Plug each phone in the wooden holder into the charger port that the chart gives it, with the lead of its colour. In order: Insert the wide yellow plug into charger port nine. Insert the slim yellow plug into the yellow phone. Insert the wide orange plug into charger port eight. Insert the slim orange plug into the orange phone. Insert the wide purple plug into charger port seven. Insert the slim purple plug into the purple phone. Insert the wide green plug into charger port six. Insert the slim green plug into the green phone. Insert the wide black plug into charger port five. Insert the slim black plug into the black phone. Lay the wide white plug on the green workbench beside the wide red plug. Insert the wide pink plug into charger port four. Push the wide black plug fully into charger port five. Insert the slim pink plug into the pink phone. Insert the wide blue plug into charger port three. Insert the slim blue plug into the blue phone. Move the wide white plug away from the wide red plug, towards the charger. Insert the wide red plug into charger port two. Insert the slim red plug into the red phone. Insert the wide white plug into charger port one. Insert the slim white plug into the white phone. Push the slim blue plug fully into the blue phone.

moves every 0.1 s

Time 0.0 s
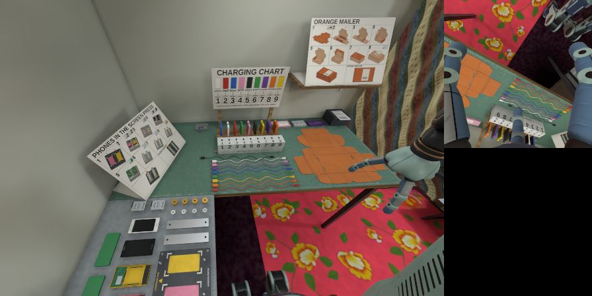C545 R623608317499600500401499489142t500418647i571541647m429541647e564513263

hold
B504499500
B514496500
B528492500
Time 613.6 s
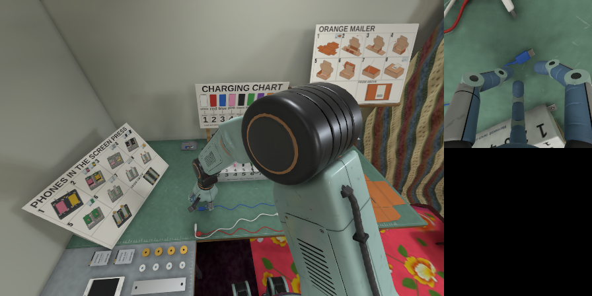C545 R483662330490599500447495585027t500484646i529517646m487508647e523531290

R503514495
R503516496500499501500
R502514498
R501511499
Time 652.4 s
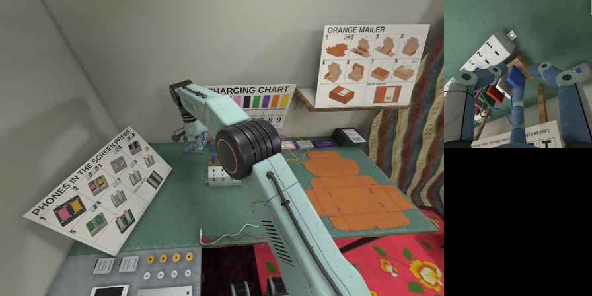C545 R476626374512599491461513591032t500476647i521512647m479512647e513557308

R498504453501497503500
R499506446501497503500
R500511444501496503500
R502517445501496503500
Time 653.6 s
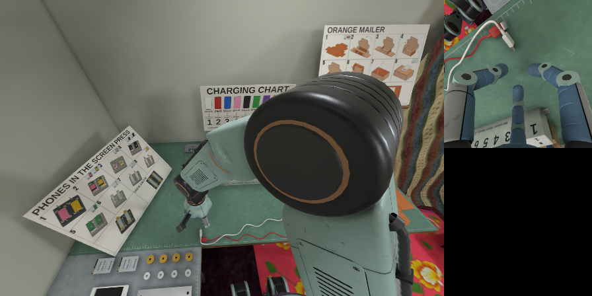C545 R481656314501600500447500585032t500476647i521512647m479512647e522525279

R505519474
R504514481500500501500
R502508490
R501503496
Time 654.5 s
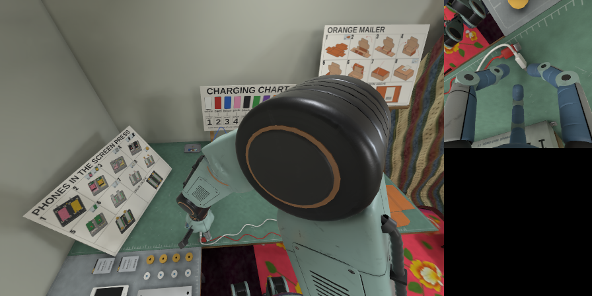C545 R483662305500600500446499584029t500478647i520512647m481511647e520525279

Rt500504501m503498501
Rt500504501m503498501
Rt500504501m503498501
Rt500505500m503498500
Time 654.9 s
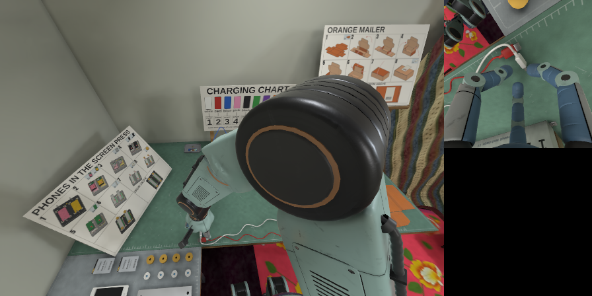C545 R483662305500600500446499584023t500483649i520511647m484509648e520525279

Rt500506499m503498501
Rt500507498m503498500
Rt500506498m503498500
Rt500504499m504498499
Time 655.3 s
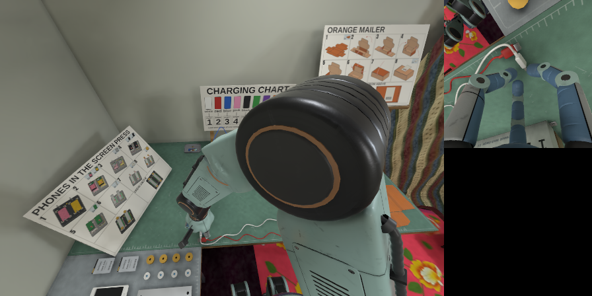C545 R483662305500600500446499584015t500491647i520511647m487507648e520525279

Rm504498499
Rm504498499
R500501500m504498499
R499507499499497499500
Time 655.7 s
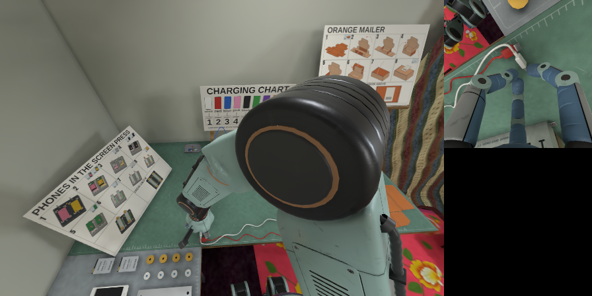C545 R483663305500600500446500584011t500492647i520511647m492505647e520525279

R499513498498495499500
R499515498498496500500
R499514499
R500512499
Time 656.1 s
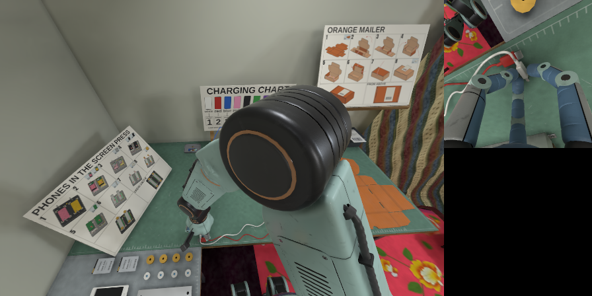C545 R482668304500600498442502581011t500492647i520511647m492505647e516529282

R500508500
R500504500
hold
hold
R500500500t500504500i495497500m504497500
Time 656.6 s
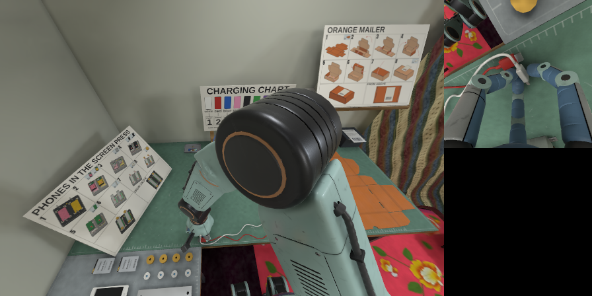C545 R482670304500600498442502582011t500492647i520511647m492505647e515530283

hold
Ri495497500
Ri498499499m503498498
Rt500506496i493496496m508495495
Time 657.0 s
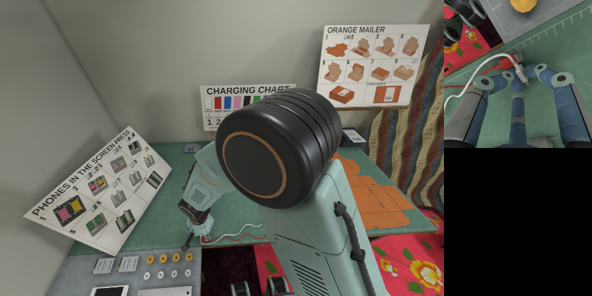C545 R482670304500600498442502582006t500493648i517510648m493504648e515530283

Rt500510494i488493493m513492491
Rt500512493i485492492m516490489
hold
hold
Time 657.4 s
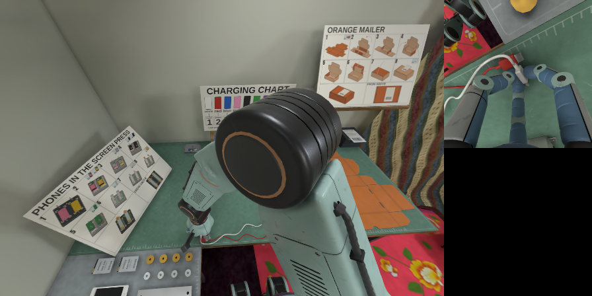C545 R482670304500600498442502582004t500494647i515509646m495504647e515530283

Ri487492493
hold
hold
R500497500
R500494500
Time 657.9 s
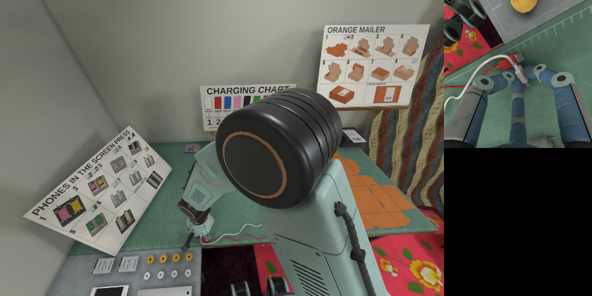C545 R482670304500600498442502582003t500494647i515508646m495504647e516530283

R500490501
R500486502
R500483503
R500483504
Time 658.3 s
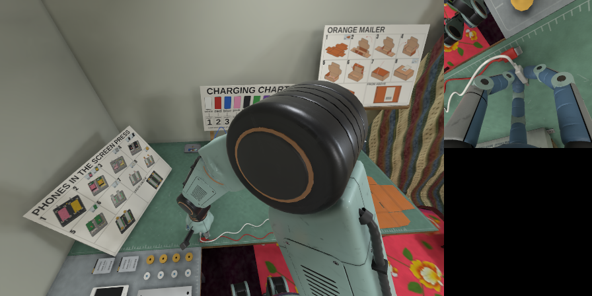C545 R482665304500600498442502582003t500494647i515508646m495504647e519527281

R500489503
hold
hold
hold
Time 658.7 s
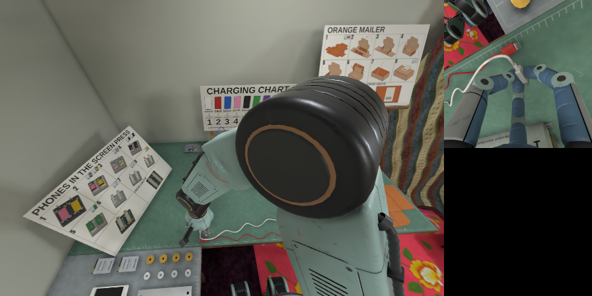C545 R482662305500600498442502582003t500494647i515508646m495504647e520526279

R499494507
R498488515
R495488524
R490492531
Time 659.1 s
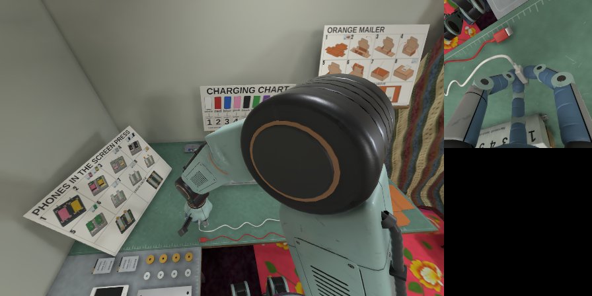C545 R481658311500600498442502582003t500494647i515508646m495504647e521525280

R485498535
R482503535
R482504534
R482505534
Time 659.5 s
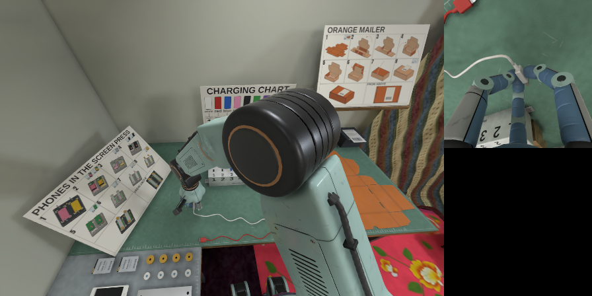C545 R473658328500600498442502581003t500494647i515508646m495504647e517532287

R484510532
R486516528
R489520521
R494520512
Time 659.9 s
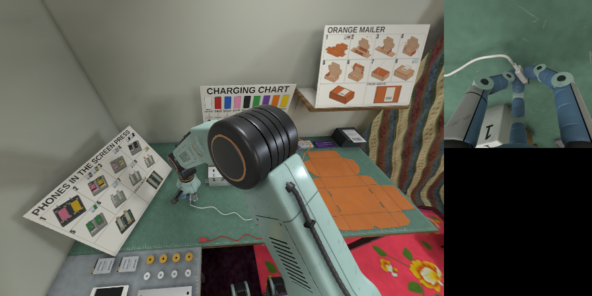C545 R468664338501600497442503581003t500494647i515508646m495504647e512542295

R497517507
R499512504
hold
R500502501
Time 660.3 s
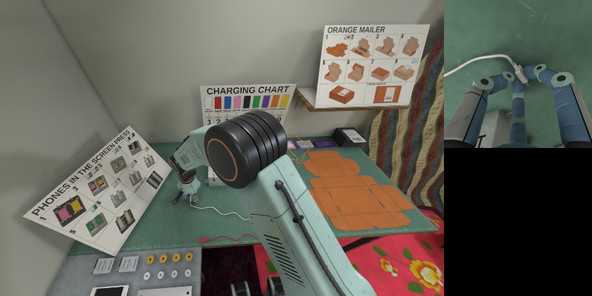C545 R467670341500600498442502581003t500494647i515508646m495504647e510546297

hold
hold
R500502500
R500504500
hold
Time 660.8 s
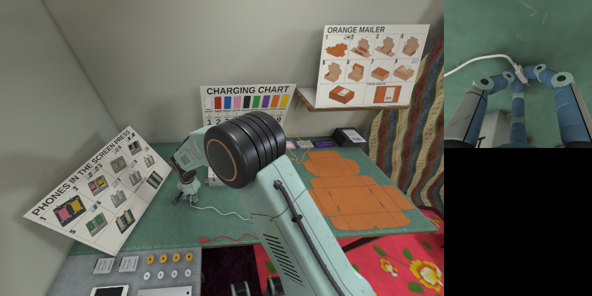C545 R467671341500600498442502581003t500494647i515508646m495504647e509546298

hold
hold
Rt500496499i503502499m497501500
hold
Rm497501500
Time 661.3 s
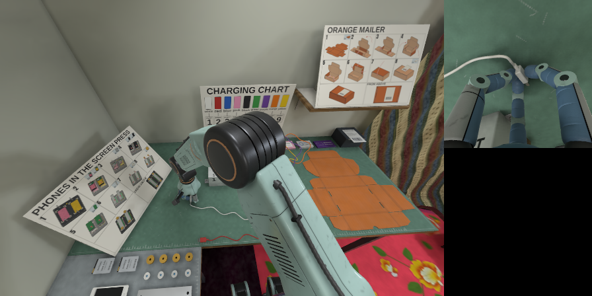C545 R467671341500600498442502581009t500491646i517510645m492504647e509546298

Rt500495500i503502499m497502500
Rt500494501i503502500m497502500
Ri504503501m497502500
Ri505503501m497502500
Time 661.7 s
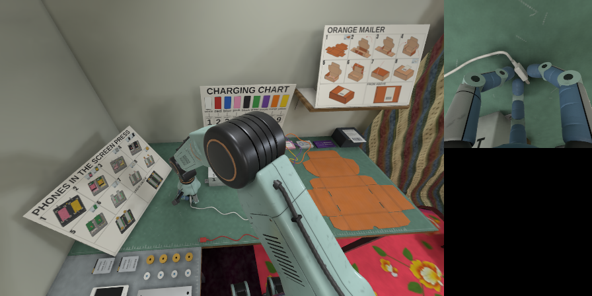C545 R467671341500600498442502581017t500485646i520512645m490506647e509546298

Ri505503501m497502500
Ri505503501
Ri505503501
Ri505503501
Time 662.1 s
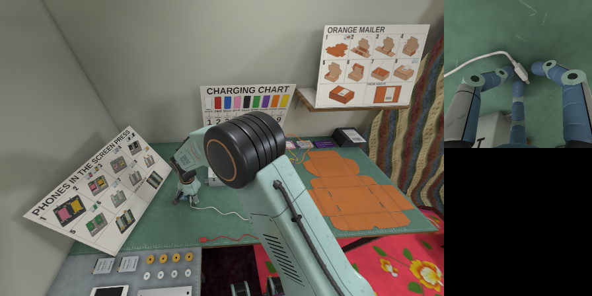C545 R467671341500600498442502581024t500485647i526515646m487508647e509546298

hold
R500499500i502501500
R500494500
R501488499
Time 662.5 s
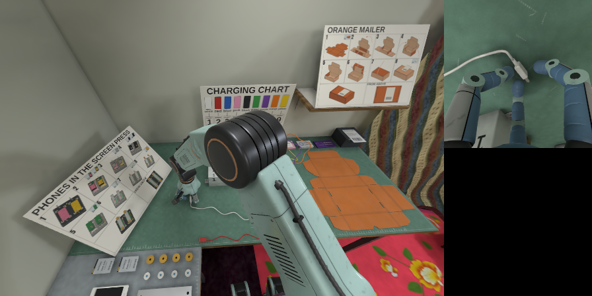C545 R467669341500600498442502581027t500485647i529517647m487508647e510546297

R500481495
R500477490500500501500
R509479477500501502500
R521487463500501503500
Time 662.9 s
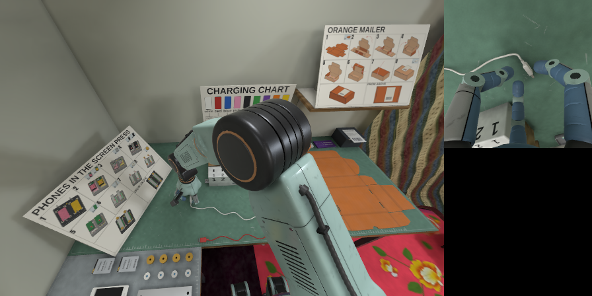C545 R470660333498600499443500582027t500485647i529517647m487508647e514538292

R529493457500501504500
R531496456500502504500
R531498456500502503500
R529499456500501503500
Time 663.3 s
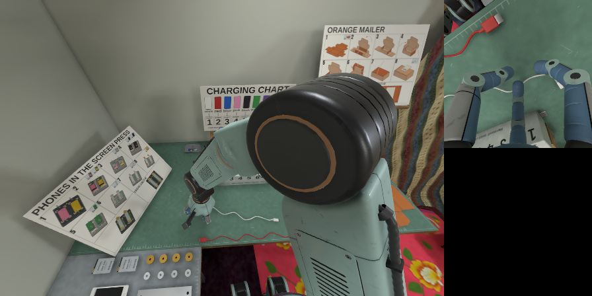C545 R483659314492600500445496583027t500485647i529517647m487508647e523526282

R523503460
R513507468499501501500
R506508476499501501500
R502507483
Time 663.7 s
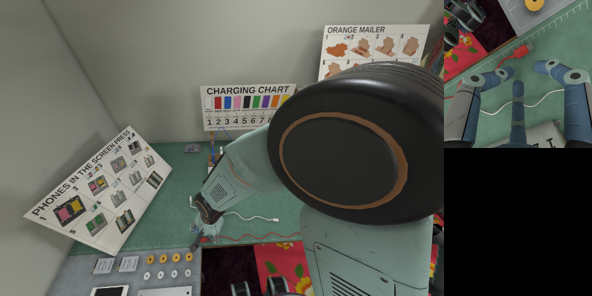C545 R489661301490599500446495584027t500485647i529517647m487508647e527522277

R500505491
R500502497
hold
hold
R501507497
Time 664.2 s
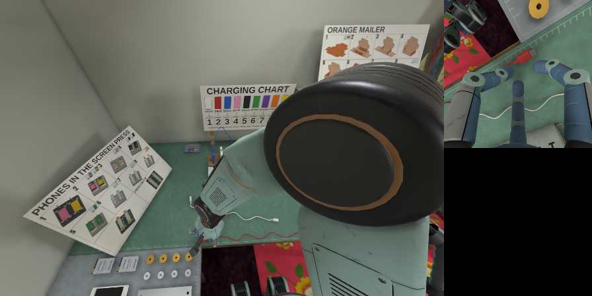C545 R488662299490599500446495584027t500485647i529517647m487508647e526522277

R502514495
R501515496
R500514498
R500511499
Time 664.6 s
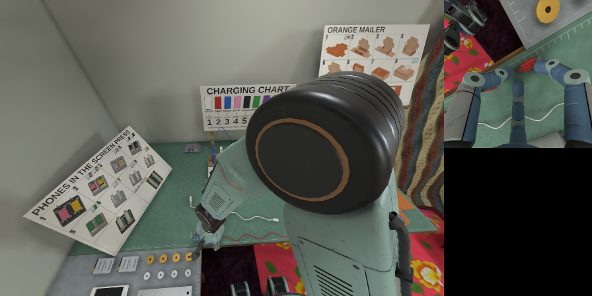C545 R489668298490599499446495584027t500485647i529517647m487508647e522525280

R500508500
R499504500
R498503500
R497503500
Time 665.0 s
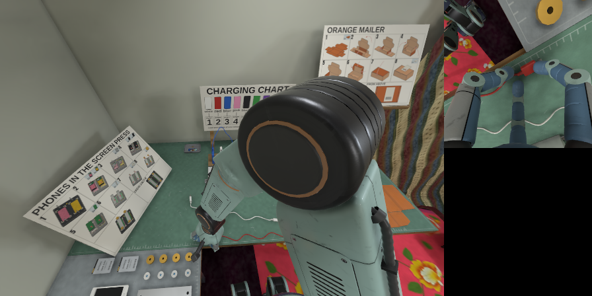C545 R488670298489599500446494584026t500485647i528516646m487508647e521526281

R497503500
hold
hold
hold
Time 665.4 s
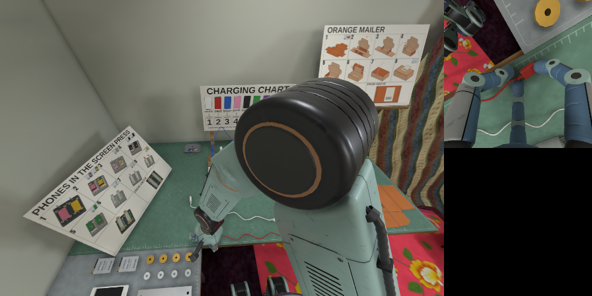C545 R488670298489599500446495584027t500485647i529517646m487508647e520527282

Rt500505500m503498500
Rm504497499
Rt500505500m504497499
Rt500507498m505497498
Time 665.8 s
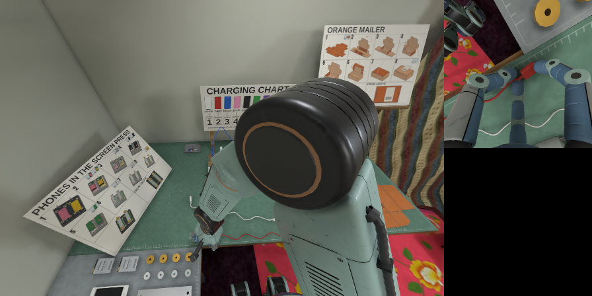C545 R488670298490599500446495584021t500489647i529517646m490506646e520527282

Rt500507497m505497498
Rm505497498
Rt500504498
Rt500505498m505497498
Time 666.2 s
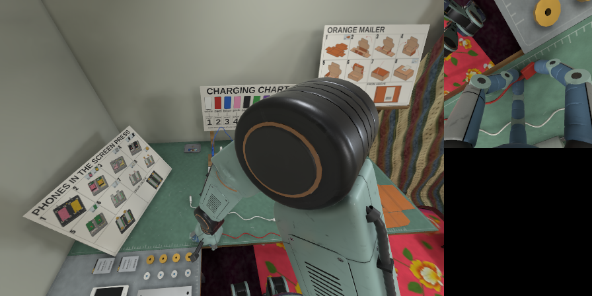C545 R488670298489599500446495584018t500493646i530517646m492505646e520527282

Rt500507498m505496497
hold
Rt500506498m506495496
hold
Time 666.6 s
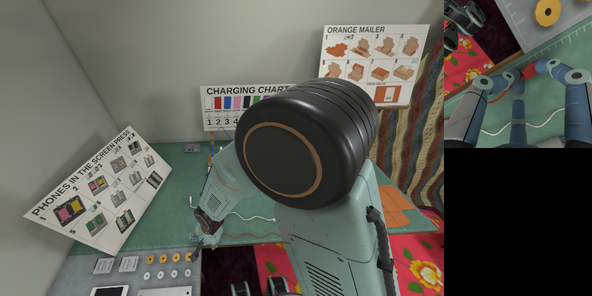C545 R488670298489599500446495584017t500495646i530517647m492506646e520527282

hold
R498501500t500498501i496498500m499499500
R497501500
R497501500i496498500
R497501500i496498500
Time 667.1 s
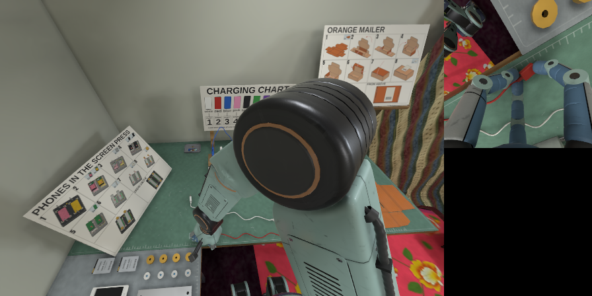C545 R487670298489599500446495584018t500492647i528516646m489505647e520527282

R497501500m501500500
R497501500i496498501
R498500500
R498499500i496498500
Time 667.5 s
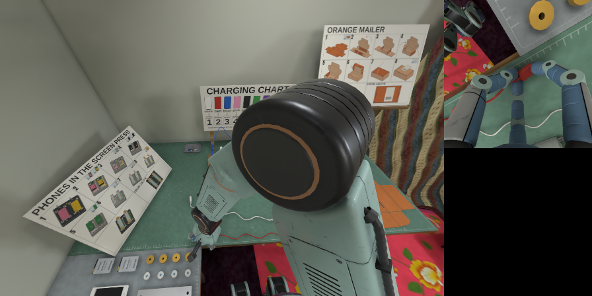C545 R486670298489599500446495584017t500491648i525515647m489506647e519527281

R499498500i495497500
R499496500i495497499
R500493500i495497499
R500491500500500499500t500504498m504498498
